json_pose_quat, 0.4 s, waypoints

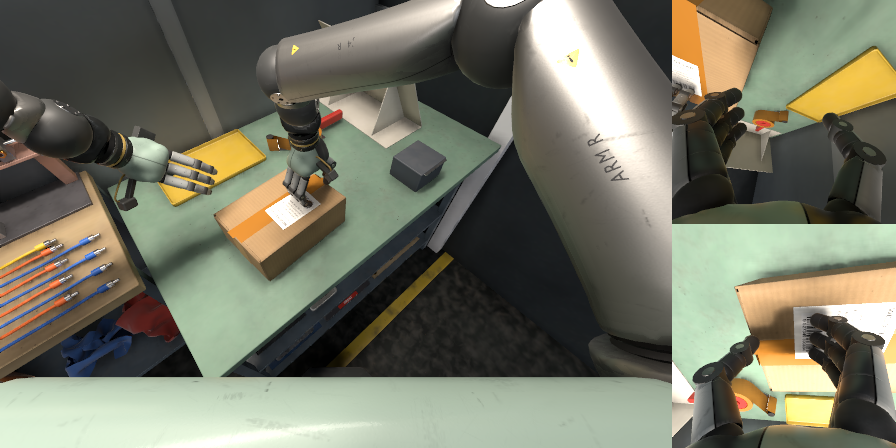R 577 54 126, 6 -6 -100, -67 74 -9, 59, tips 0 -39 145, 23 38 146, 0 38 146, -23 37 146. L 551 331 193, 47 -25 -85, 34 93 -8, 92, tips 0 56 145, 23 -54 146, 0 -54 146, -23 -54 147. Base. Head 0 55. Camera 127 3 619, 57 0 -82, 0 -100 0
{"right": {"position": [0.577, 0.054, 0.126], "rotation": [0.017, -0.361, 0.932, -0.040], "gripper": 0.059, "thumb": [0.000, -0.039, 0.145], "index": [0.023, 0.038, 0.146], "middle": [0.000, 0.038, 0.146], "ring": [-0.023, 0.037, 0.146]}, "left": {"position": [0.551, 0.331, 0.193], "rotation": [0.262, 0.157, 0.948, -0.088], "gripper": 0.092, "thumb": [0.000, 0.056, 0.145], "index": [0.023, -0.054, 0.146], "middle": [0.000, -0.054, 0.146], "ring": [-0.023, -0.054, 0.147]}, "base": [0.000, 0.000, 0.000], "head": [0.000, 0.961]}

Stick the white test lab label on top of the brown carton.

{"right": {"position": [0.591, 0.038, 0.127], "rotation": [0.018, -0.360, 0.932, -0.043], "index": [0.023, 0.038, 0.147], "middle": [0.000, 0.038, 0.147], "ring": [-0.023, 0.038, 0.146]}, "left": {"gripper": 0.093, "thumb": [0.000, 0.057, 0.144], "index": [0.023, -0.055, 0.147], "ring": [-0.023, -0.053, 0.147]}}
